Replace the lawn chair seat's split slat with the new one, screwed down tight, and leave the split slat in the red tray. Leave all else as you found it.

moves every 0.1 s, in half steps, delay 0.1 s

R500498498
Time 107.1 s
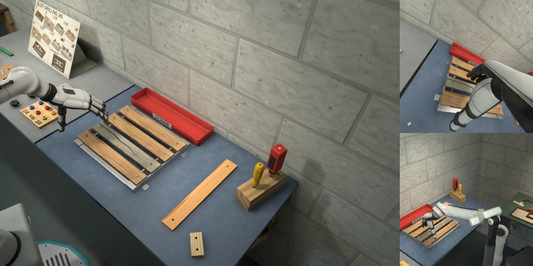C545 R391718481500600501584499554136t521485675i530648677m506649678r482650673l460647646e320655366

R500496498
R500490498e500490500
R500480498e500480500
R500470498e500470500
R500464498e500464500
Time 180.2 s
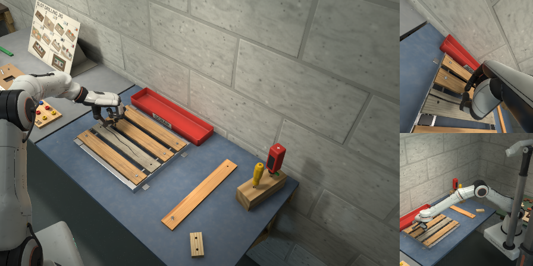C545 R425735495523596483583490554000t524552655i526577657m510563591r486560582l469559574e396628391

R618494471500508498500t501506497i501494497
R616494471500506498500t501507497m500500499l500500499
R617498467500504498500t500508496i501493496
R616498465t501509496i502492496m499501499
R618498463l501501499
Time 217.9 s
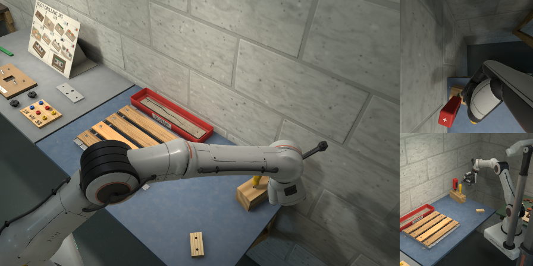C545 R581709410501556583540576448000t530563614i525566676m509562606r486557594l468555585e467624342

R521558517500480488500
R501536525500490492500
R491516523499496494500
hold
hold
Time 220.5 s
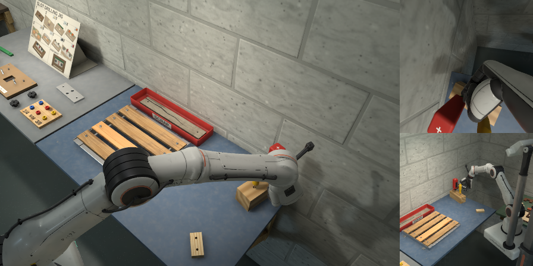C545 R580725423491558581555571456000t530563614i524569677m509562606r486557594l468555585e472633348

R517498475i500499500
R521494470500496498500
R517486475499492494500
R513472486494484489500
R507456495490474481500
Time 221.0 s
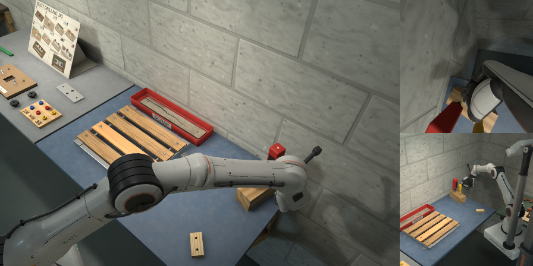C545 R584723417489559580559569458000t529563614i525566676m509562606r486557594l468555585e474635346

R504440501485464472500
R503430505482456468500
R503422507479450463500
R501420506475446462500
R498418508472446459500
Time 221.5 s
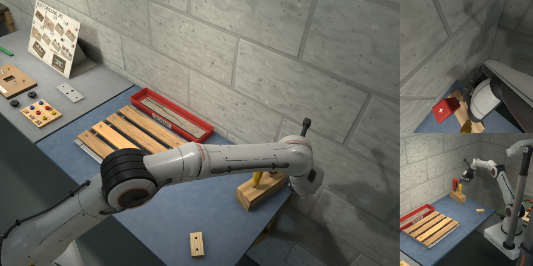C545 R585707417479576562588542478000t529563614i525566676m509562606r486557594l468555585e471631346

R496420509472446459500
R490424516471446463500
R485432523470446465500
R474448537472446468500
R466462546471446472500
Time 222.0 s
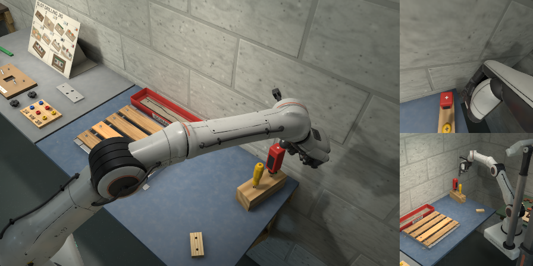C545 R584688420487596526597507522000t529563614i525566676m509562606r486557594l468555585e466626348

R464478548474450478500
R467494540479460485500
R475502530484470489500
R483502521489478492500
R490500508495490497500
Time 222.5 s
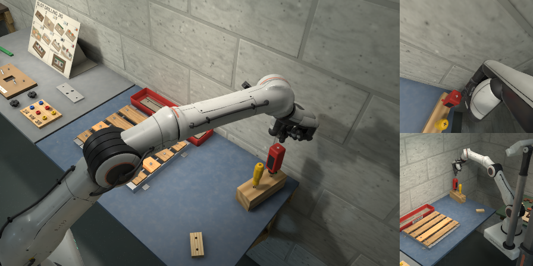C545 R576685430499600501582500557000t529563614i525566676m509562606r486557594l468555585e463625354

hold
R498498498
hold
hold
hold
hold
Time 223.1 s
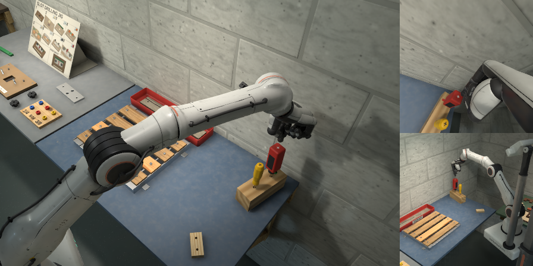C545 R576685430500600500580500559000t529563614i525566676m509562606r486557594l468555585e462625355

R499498496
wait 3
Rt500500503i499506502m500500501
Rt499498525i498518505m499501516r500499507l500500501
Rt496474555i499545507m498516545r499503536l501496520
Rt494442556i501563501m497556564r497531568l498514554
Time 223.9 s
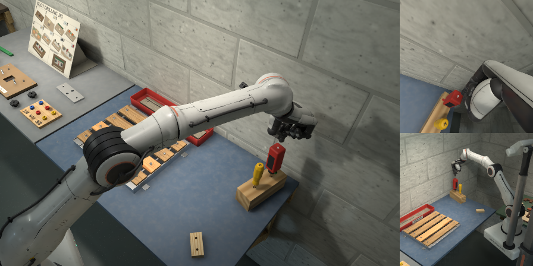C545 R576685430500600500581500559000t529563622i524574679m508561611r486556596l468555585e462625355

Rt494429531i506557496m498574551r494578566l492560565
Rt497453507i505529496m499557521r497579536l491590536
Rt499478498i504515497m500528502r500549507l496564506
Rt499492498i502506498m500516499r501520498l500530492
Rr501512499l500511494
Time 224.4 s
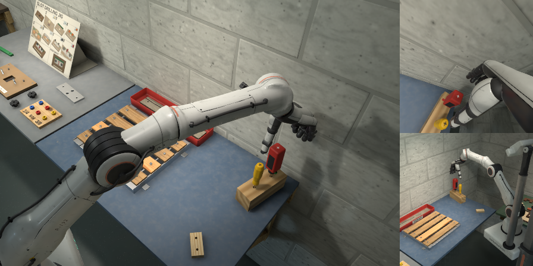C545 R576685430500600500580500559131t522488676i529644678m505639678r482638674l460636652e463625355

Rt500502501i501500500m500499500r500504499l499505498
R494496489501504504500t500510501i500490501m500489500r500492500l499490504
R488492477504510511500t500512501i500485501m500488500r500489500l500490505
R486488470505514513500t500512500i500487500m500488500r500488500l500494503
R488490471503512513500t500507500i500489500m500488500r500489500l500495502
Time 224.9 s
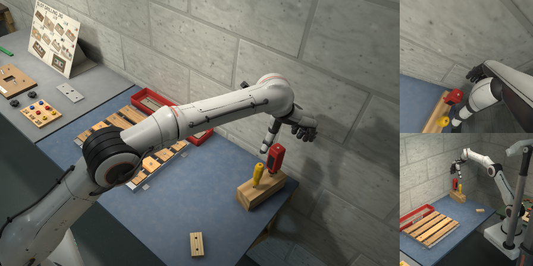C545 R575684428496600501583503556123t521493676i530637678m505638678r482639673l461633653e462624354

R494494489501504506500i500488500m500488500r500489500l500491502
R505498513497492493500t500503498i500487500m500488500r500488500l500488501
R510504529495486487500t500509500i500488500m500488500r500488500l500492499
R509508526495488487500t500513500i500488500m500488500r500488500l500495498
R505508515498492489500t500513500i500495500m500495500r500489500
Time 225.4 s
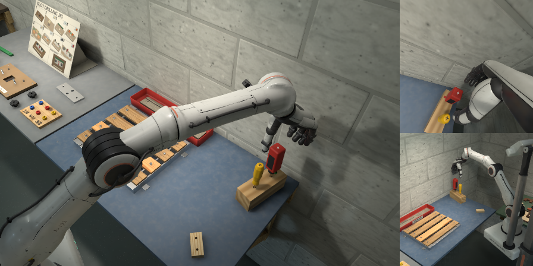C545 R575684428495600501582503557091t522505676i530617678m505618678r482620673l461617656e463625354

Rt500512500i500495500m500495500r500495500l500495500
Rt500511500m500496500r500497500
Ri500494500
Rt500501500i500499500
R498500500t500501500i500499500m500499500r500499500
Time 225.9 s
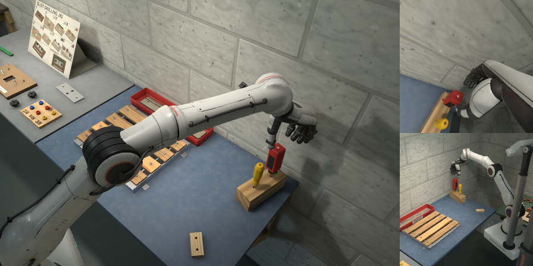C545 R576685430500600500580500559063t522523677i530608678m505608678r482610673l461612655e462625355

R493514503i500502500m501500500
R489530506500502500500t500502500i500501500m500501500
R491546506
R494556501
R496560497
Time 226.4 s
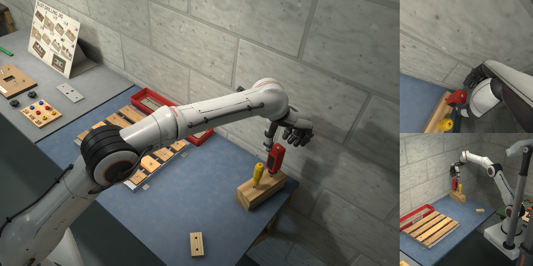C545 R574691431500600500581500559062t522525677i530608678m506609678r482609673l461612655e461624355

R498556498m500499500
R498546498
R498532498
R498514498
R498502498
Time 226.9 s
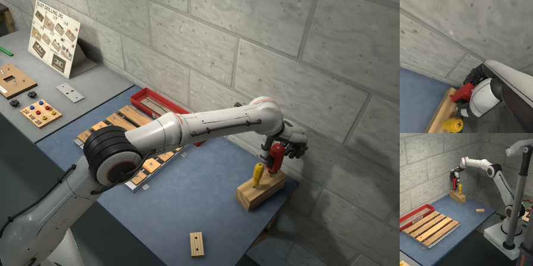C545 R574706431500600500581500559062t522525677i530608678m506608678r482609673l461612655e462626356

hold
hold
Rt500505500i500495500m500495500r500495500l500495500
hold
Ri500495500m500495500r500494500l500495500
Rt500504500i500495500m500495500r500494500l500495500
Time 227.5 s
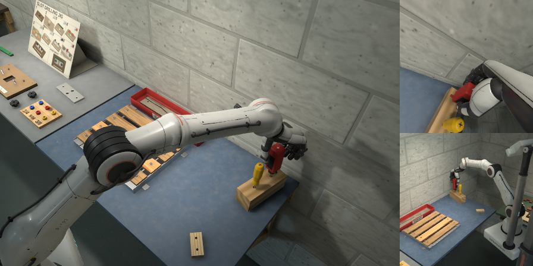C545 R574706431500600500581500559053t522529677i530603678m506603678r482604673l461607655e462626356

Ri500495500m500495500r500494500l500495500
Rt499504500i500495500m500495500r500494500l500495500
Rt499504500i500495500m500499500r500494500l500495500
Rt500504500i500495500r500494500l500495500
Rt500505500i500499500m500501500r500494500l500495500
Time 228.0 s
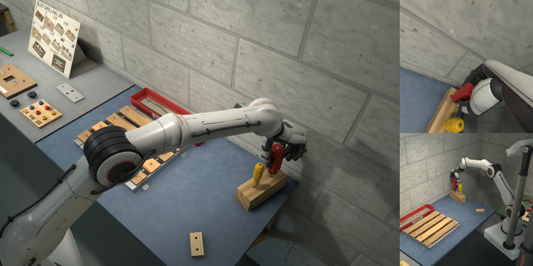C545 R574706431500600500581500559042t521534677i530597678m506598678r482594673l461599655e462626356

Rt500505500r500494500l500495500
Rt500506499i500494499m500498500r500499500l500497500
Rt502519495i500486497m500494498
Rt503532489i499479494m500490496
Rt504535488i499478494m500490497
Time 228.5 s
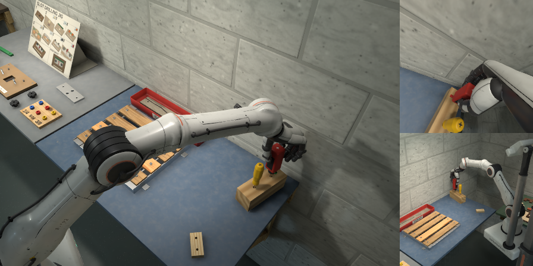C545 R574706431500600500581500559037t521538676i530596678m506597678r482590673l461594655e462626356

R498488498t504535488i499476493m501489497r500499500l500499500
R498472498
R498448500
R498430500m500488496
R498422500
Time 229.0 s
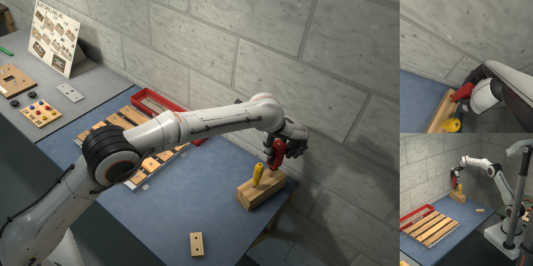C545 R574699431500600500581500559036t521539676i530596679m506597678r482589673l461593655e462625356

R496430499
R480446506
R460462516500502500500
R434476525500506500500
R412488529500506500500
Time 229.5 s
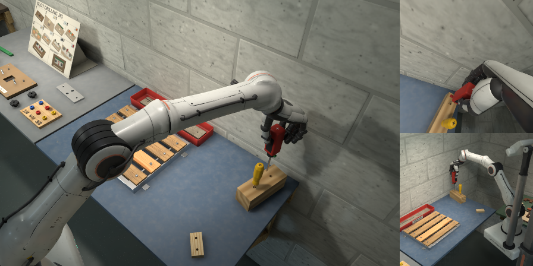C545 R568685434500600501582500557036t521540676i530596679m506597678r482589673l461593655e458621355

R393492531500506500500
R386492526498506500500
R381494522498506502500
R379496520498504502500
R378500518
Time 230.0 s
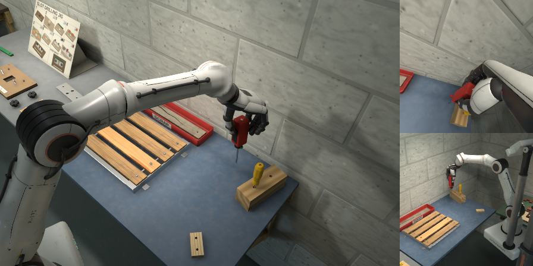C545 R539684442501600501585499552036t521540676i530596679m506597678r482589673l461593655e439606352

R376500515
R379502512
R380502510
R378504509
R376506507499498504500
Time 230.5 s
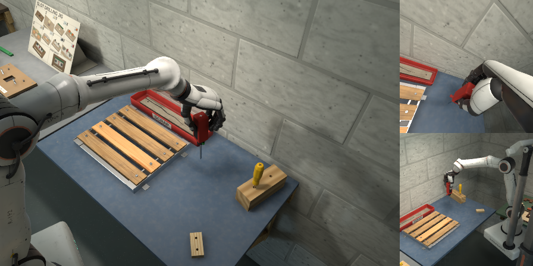C545 R505685447501600501586499552036t521540676i530596679m506597678r482589673l461593655e421598345

R381506504500496502500
R381506502498494502500
R389504502497492504500
R402504500499492504500
R422504500499494504500
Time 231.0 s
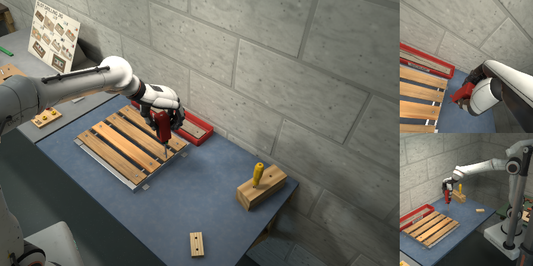C545 R473688449501600501583499556036t521540676i530596679m506597678r482589673l461593655e409594336

R443508498499494504500
R462510498
R478510498
R488508500500498502500
R494508499
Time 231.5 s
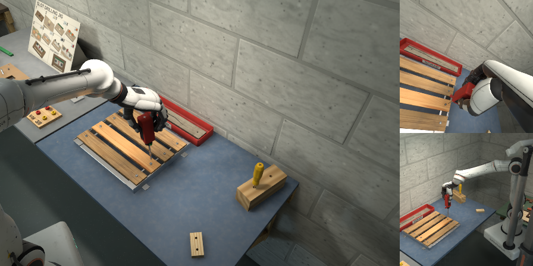C545 R461691449500600500581500558036t521540676i530596679m506597678r482589673l461593655e406593333

R498506498
R499502496
R499500496
hold
R500496498
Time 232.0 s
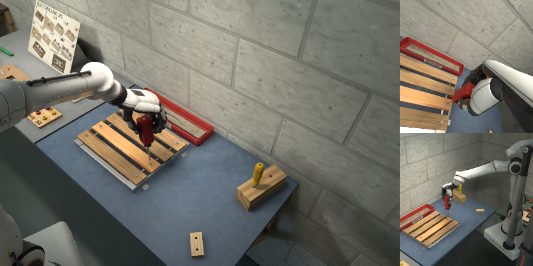C545 R460693449500600500581500559036t521540676i530596679m506597678r482589673l461593655e406593333

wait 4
R503498496
hold
R501496496
hold
hold
R500506498
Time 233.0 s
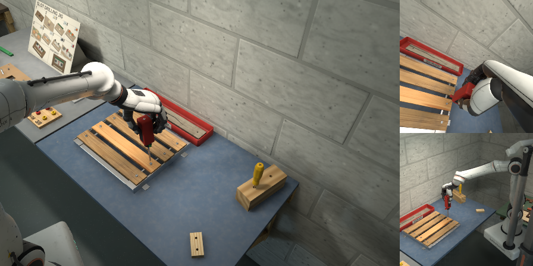C545 R460693449500600500581500559036t521540676i530596679m506597678r482589673l461593655e407593333

R500514500
R498514500
R498508500
R500506498
R501508496
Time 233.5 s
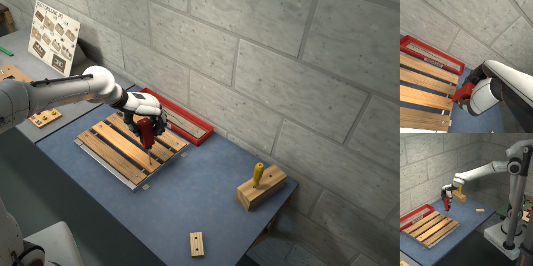C545 R460697450500600500581500559036t521540676i530596679m506597678r482589673l461593655e407593335

R501510496
R499514496
R499516496
Rt504533489i499475492
R501516494
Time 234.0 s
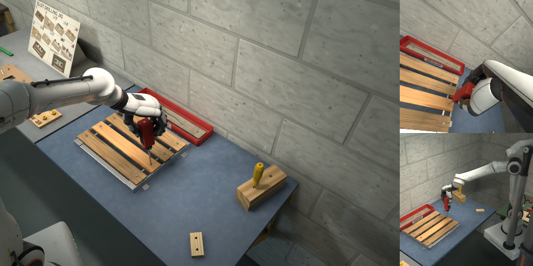C545 R460697450500600501581499559035t521540676i530596679m506597678r482589673l461593655e407593335

hold
hold
R499518494
hold
R501520494
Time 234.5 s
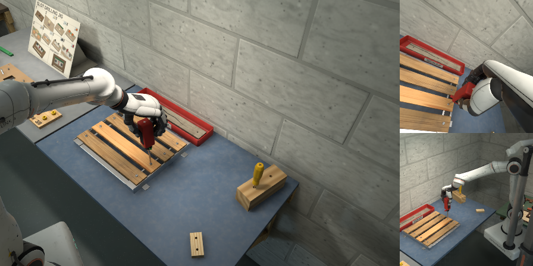C545 R460698450500600501581500559035t521540676i531596678m506597678r482589673l461593655e407594336

hold
Rt503535488i498477493
hold
hold
R499520494
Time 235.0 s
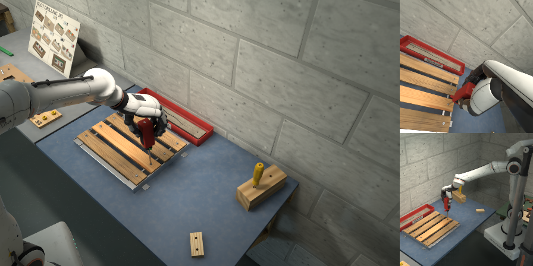C545 R460698450500600501581500559035t521540676i529596678m506597678r482589673l461593655e407594336

hold
hold
hold
hold
hold
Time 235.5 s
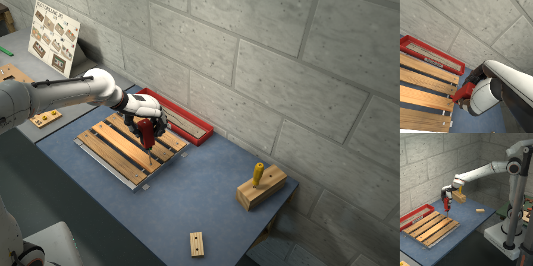C545 R460698450500600501581500559035t521540676i529596678m506597678r482589673l461593655e407594336

R502518492
hold
R499518494
hold
Rt509534489
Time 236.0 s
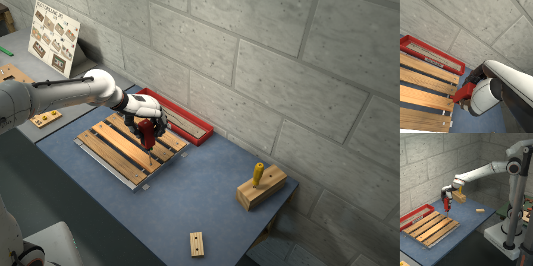C545 R460699450500600501580499560036t514541675i530595678m506601678r482589673l461593655e407594336

R502516492
Rt518534489i499480494m499482495
hold
Rt521534489
Rt522535489
hold
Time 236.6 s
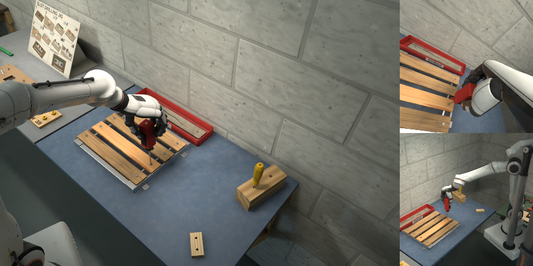C545 R460699450500600501579499561035t510541675i530594678m507601679r482589673l461593655e407594336

R502514492t523535488
R500506492498504500500t524535488
R500498492498502500500
R501492494500500502500t525536488
R501488494500498502500
R499486494500494500500
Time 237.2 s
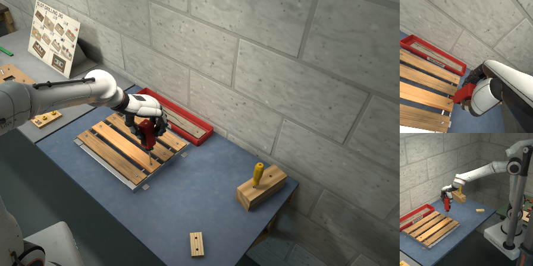C545 R460698450500600500577500564036t513540675i531594678m507601679r482589673l461593655e407594335

R497486495500490500500t523537487
R497484495500488500500
R498484498502488500500
R498482498502488500500
R498480498502488500500t518537486i498478493m499486495
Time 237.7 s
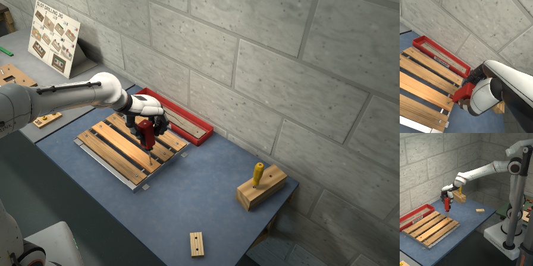C545 R460698449500600500567500574036t520539676i531595679m506599679r482589673l461593655e407593333

R498478500502490500500t503535488m500488496
R500478500502492500500
hold
R499492494498500500500
hold
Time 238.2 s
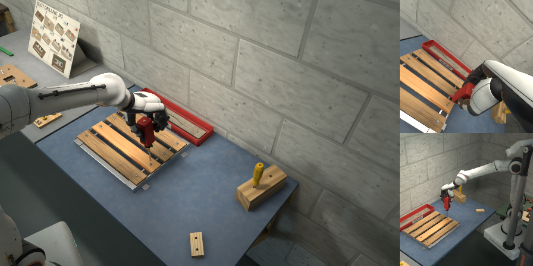C545 R460695450500600501558500581036t521539676i529596679m505597678r482589673l461593655e407593331

hold
hold
hold
R495482503
R485468513
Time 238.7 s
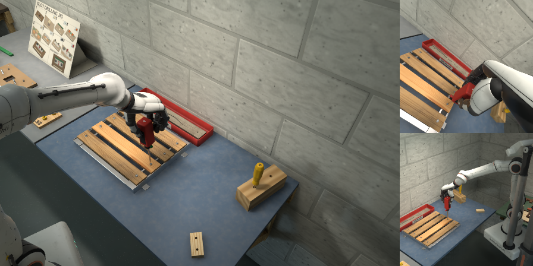C545 R459695450500600500558500581036t521539676i529596679m505597678r482589673l461593655e407593331

R467470530
R449484549
R433490568
R423490578502502500500
R416492581502508500500
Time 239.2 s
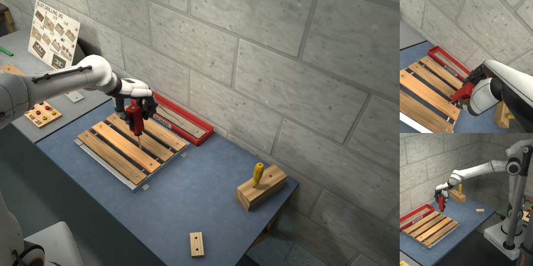C545 R447690463500600499559500581036t521539676i529596679m505597678r482589673l461593655e407594337

R412492580502512500500t505535488
R408494579502516500500
R407494577502518502500
R408500571502520500500
R406502568502522500500
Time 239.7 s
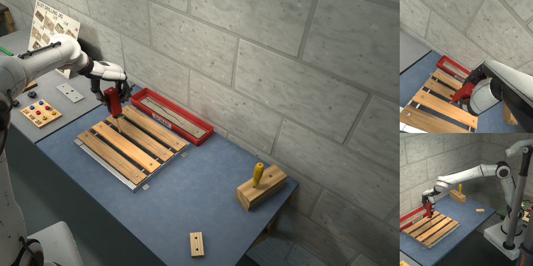C545 R422690486499600500570501571036t522539676i529596679m505597678r482589673l461593655e403600356

R415502558502520500500
R428500544502514500500
R447500528502508500500
R459502520502506502500
R475506511
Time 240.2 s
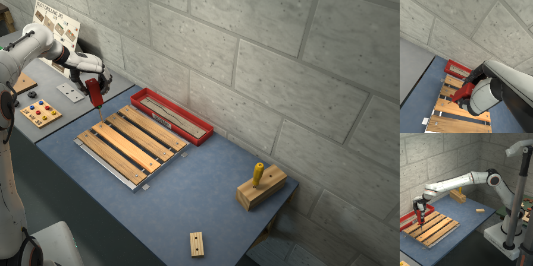C545 R401691500499600501581500559036t522539676i529596679m505597678r482589673l461593655e394611374

R487508505500502500500
R494506501
R496504499
R498502498
hold
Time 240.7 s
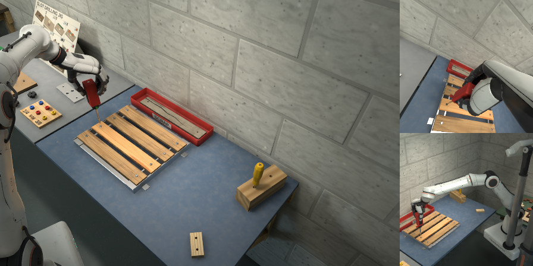C545 R399694501499600500581500558036t522539676i529596679m505597678r482589673l461593655e393612376

R501498496
hold
hold
hold
R498502498
R499508496
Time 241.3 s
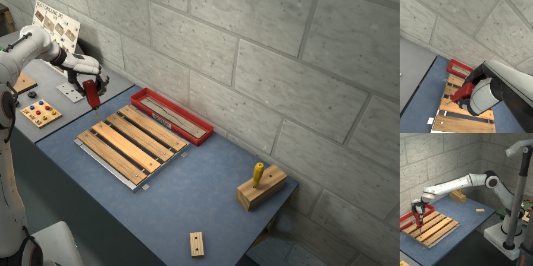C545 R399694501499600501581500559036t522539676i529596679m505597678r482589673l461593655e393612376

R499510496
R501506496
R501506496
R501510496
R500512498
